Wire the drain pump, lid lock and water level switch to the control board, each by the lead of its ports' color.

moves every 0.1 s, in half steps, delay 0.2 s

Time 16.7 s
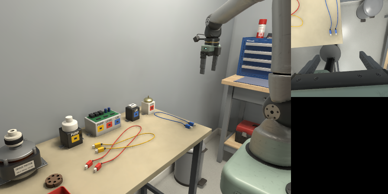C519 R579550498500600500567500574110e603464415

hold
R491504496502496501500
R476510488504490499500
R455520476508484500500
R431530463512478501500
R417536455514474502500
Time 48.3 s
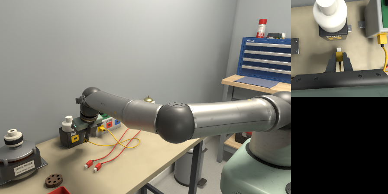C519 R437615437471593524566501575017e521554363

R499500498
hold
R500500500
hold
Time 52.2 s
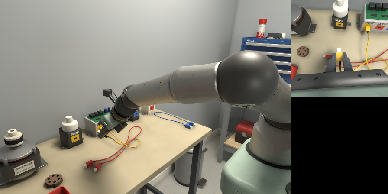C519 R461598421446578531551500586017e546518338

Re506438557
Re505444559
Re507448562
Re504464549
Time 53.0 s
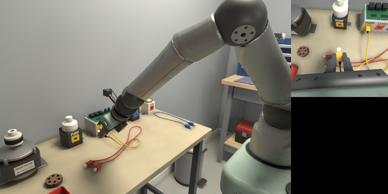C519 R461598421447579531551500586017e548495359

R488510499507502504500
R482518499513504505500
R473520501518506509500
R467522502520508511500
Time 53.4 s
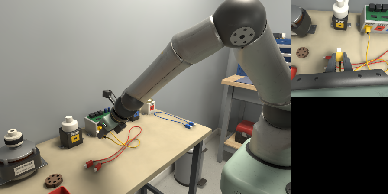C519 R460599421446577534551499586017e547496358

R463520499518508511500
R465518499514510508500
R467514502507514504500
R468506502500516500500
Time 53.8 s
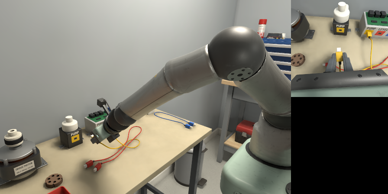C519 R453604421443567546556491582017e543512346

R472496505492518498500
R474492506485516496500
R475496508479514492500
R478502515476512490500
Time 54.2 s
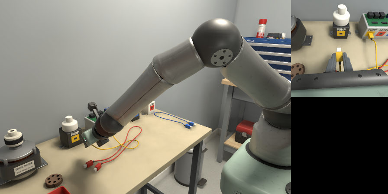C519 R446605422448566554566491574017e537505363

R478510521473508487500
R475522531471502484500
R475532539474498483500
R475540541478492482500
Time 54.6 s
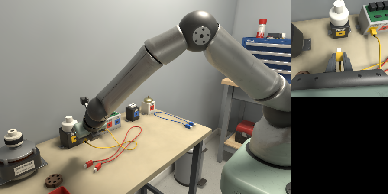C519 R441606425459579546573498569017e533501388

R478542538480490482500
R485534533485492486500
R490524522490494491500
R496512509495496497500
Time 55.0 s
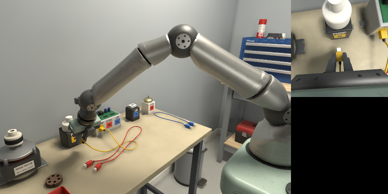C519 R435614434470591529570500572017e528510412

R499506504
hold
hold
R494500507
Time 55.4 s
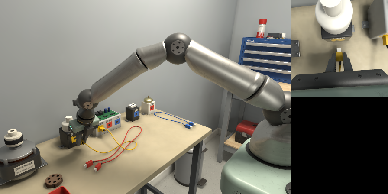C519 R434617437473593524568501574017e527515418

R487498511502498501500
R486500513
R489500512
R489498512
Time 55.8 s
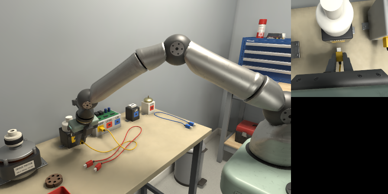C519 R433617438472593524567500574017e527516418

R489500510
R489500510
R489500512
R486498513
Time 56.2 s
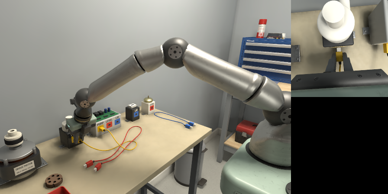C519 R430617440472593525567500574017e526519419

R484498514
R482498514
R482498514
R490498508
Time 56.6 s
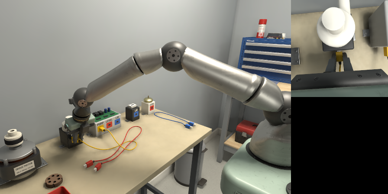C519 R429617442473593524567500574017e525522421

R495498503
R500498500
R503498497
R503498495
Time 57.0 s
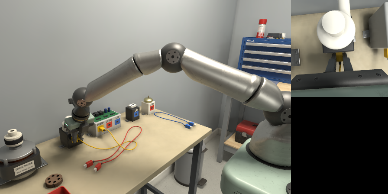C519 R428617442473593524567500574017e525522421

hold
hold
R500500500500500500500
hold
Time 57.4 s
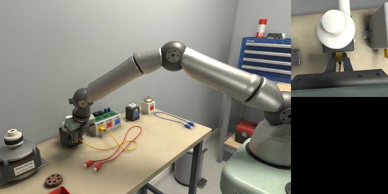C519 R428617442472593525567500574017e525521420

hold
hold
R501500498500500500513
hold
hold
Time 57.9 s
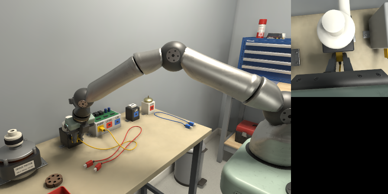C519 R428617442472593525567500574017e525521420

hold
R504494499
R512478493501500498500
R527464493501502498500
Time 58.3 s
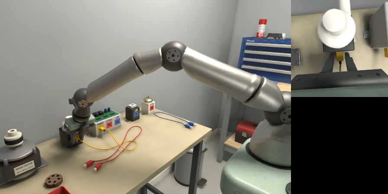C519 R428617442472593525567500574030e525521420

R553458504501508498500
R579462521503522497500
R593470533503542495500
R596480538504558491500
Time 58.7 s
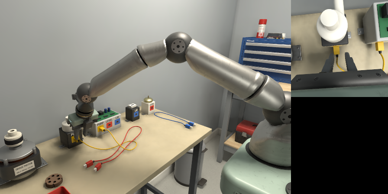C519 R435610441474593526569499572030e529512419

R598486542505566489500
R598490542505568489500
R598492542503568488500
R600494545502570486492
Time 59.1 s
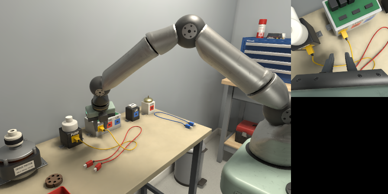C519 R456605450491593536591493540030e535501414

R599496547499570487500e508498525
R597498546497570487500
R599500549495568486500
R597502546495568488500
